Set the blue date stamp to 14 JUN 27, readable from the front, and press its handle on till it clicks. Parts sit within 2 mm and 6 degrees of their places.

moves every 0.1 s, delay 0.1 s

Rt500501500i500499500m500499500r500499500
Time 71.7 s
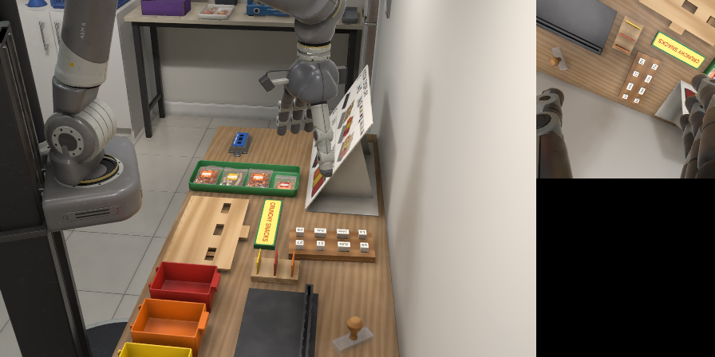C531 R519625496500600500473500596152t500408676i530590678m500590678r470590678e424535515

R502502501t500509500i500491500m500491500r500491500
R505505503500502500500t500512500i500488500m500488500r500488500
R509510506500503500500t500511499i500489499m500489499r500489499
R513515509500504500500t500508499i500490499m500490499r500490499
R517519512500506500500t500507500i500489500m500489500r500489500
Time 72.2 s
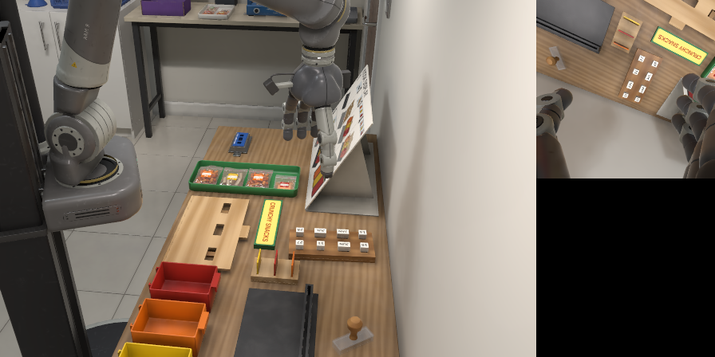C531 R522628498500600500476500597134t500420676i530577678m500577678r470577678e426536515

R519523513500507500500t500507500i500488500m500488500r500488500
R520525514500507500500t500507500i500488500m500488500r500488500
R520525513500507499500t500507500i500488500m500488500r500488500
R519526513500507499500t500508499i500488500m500488500r500488500
R518526513500507499500t500508499i500488500m500488500r500488500
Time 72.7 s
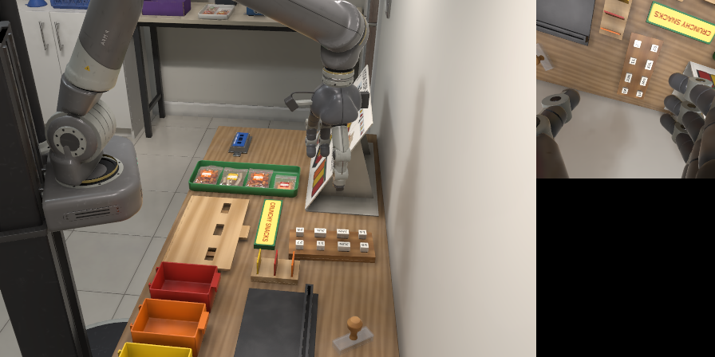C531 R532642505499600500489500599107t500429676i530559678m500559678r470559678e438540515

R518527512500507499500t500509499i500488500m500488500r500488500
R517528512500507499500t500510500i500488500m500488500r500488500
R516528511500507499500t500511500i500488500m500488500r500488500
R516528511500507499500t500512500i500488500m500488500r500488500
R516530510500507499500t500511500i500488500m500488500r500488500
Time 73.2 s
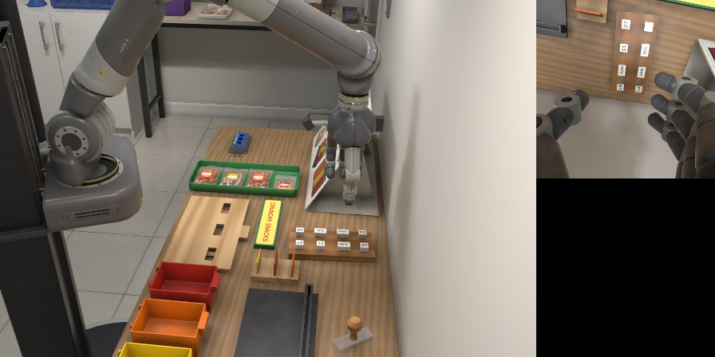C531 R542657511500600500503500600076t500443676i530542678m500542678r470542678e451547517

R515530509500507499500t500512500i500488500m500488500r500488500
R513530509501507499500t500512500i500488500m500488500r500488500
R512531509501507500500t500512500i500489500m500489500r500489500
R512531508500507500500t500512500i500495500m500495500r500495500
R512532507500507499500t500512500i500496500m500496500r500496500
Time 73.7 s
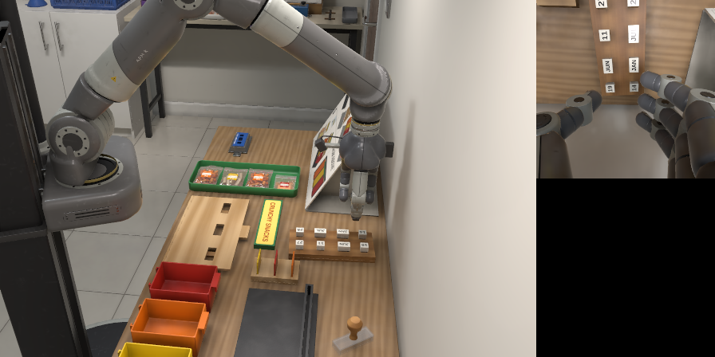C531 R550674517499600500517500599042t500459676i530525678m500525678r470525678e463556519

R510529506500505499500t500512500
R507524505t500512500
R505518504t500503499i500497499m500497499r500497499
R503511503t500512496i500492498m500492498r500492498
R501506501t500503500i500499500m500499500r500499500
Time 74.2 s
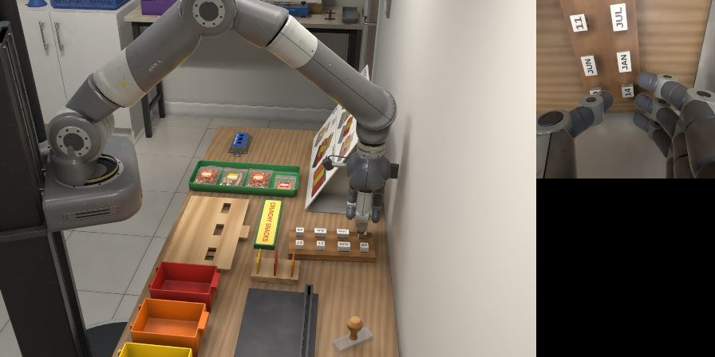C531 R554687519499600500522500597025t500472676i530521678m500521678r470521678e471564521

Rt500511497i500496499m500496499r500496499
Rt500499502i500504501m500504501r500504501
hold
Rt500496502i500504501m500504501r500504501
R501501500t500495501i500504501m500504501r500504501
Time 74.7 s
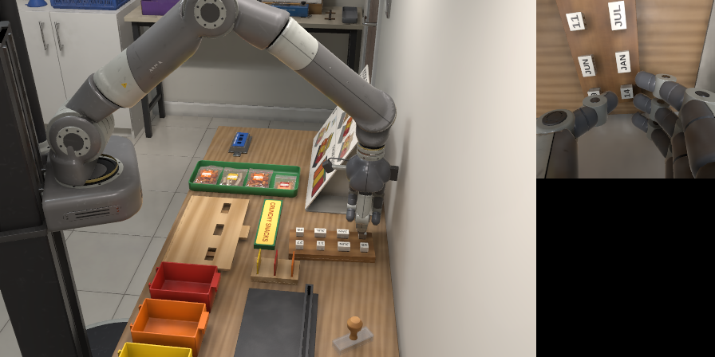C531 R554688520500600500522500597020t500478675i530521678m500521678r470521678e472565521

R502503501i500503500m500503500r500503500
R501504501
R500505501t500499500
R500504500
R500502500
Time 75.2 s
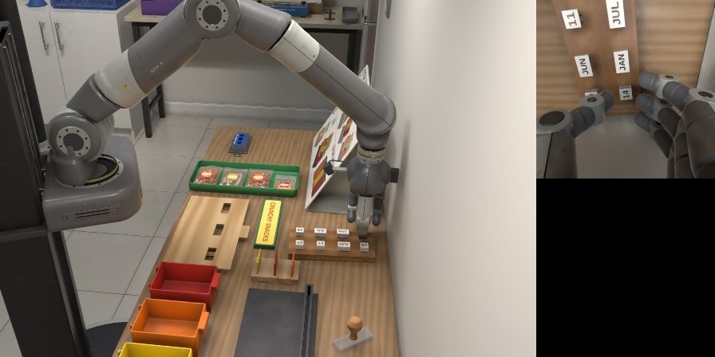C531 R555690520500600500522500598027t500474676i530524678m500524678r470524678e472566521

hold
hold
Rt500501500
R500504500t500502499i500499500m500499500r500499500
R500508500t500506498i500497499m500497499r500497499
R500509500t500502500i500499500m500499500r500499500
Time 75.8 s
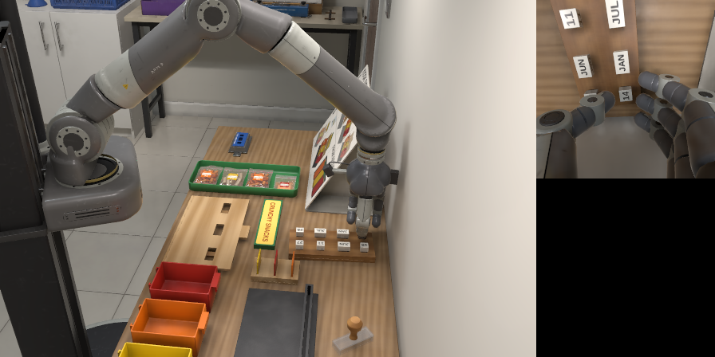C531 R555692520500600500522500597026t500475676i530524678m500524678r470524678e473567521

R500508500t500505499i500498500m500498500r500498500
R500506500t500498501i500501501m500501501r500501501
R500504500i500500501m500500501r500500501
R499502500
hold
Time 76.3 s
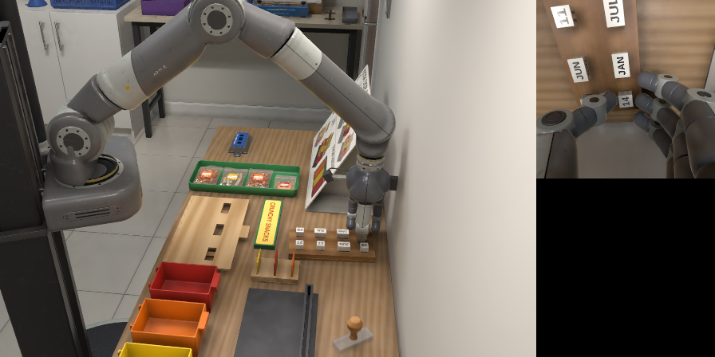C531 R554695520500600500522500597023t500476676i530523679m500523679r470523679e474568521

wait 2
Rt500504500i500495499m500495499r500495499
Ri500494499m500494499r500494499
Rt500505500
Rt500502500i500499500m500499500r500499500
Rt500502499m500499500
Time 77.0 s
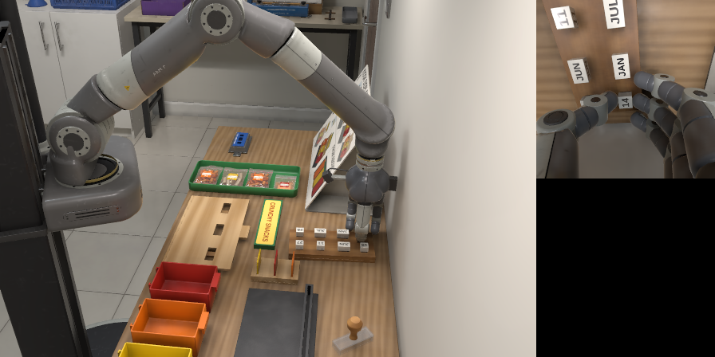C531 R554695520500600500522500597016t500479676i530518678m500518678r470518678e474568521

hold
Rt500502499i500499500m500497499r500499500
R500498500
R500496500
R500493500
